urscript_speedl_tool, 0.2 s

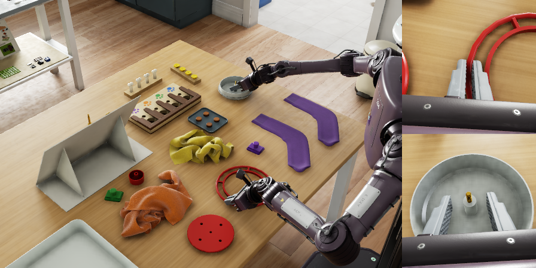R 158 1279 1874, -59 63 50, 65 1 76, 45. L 97 1294 1176, -58 70 42, 59 0 81, 7. Base. Camera 2112, 0 64 77, 100 0 0

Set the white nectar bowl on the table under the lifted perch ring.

speedl(in_tool([0.000, 0.000, 0.000, -0.01, 0.00, -0.01]), a=5) # right
rq_move(237) # right
speedl(in_tool([0.000, 0.000, 0.000, 0.00, 0.00, 0.00]), a=5) # left
rq_move(254) # left
set_base([0.000, 0.000, 0.00])
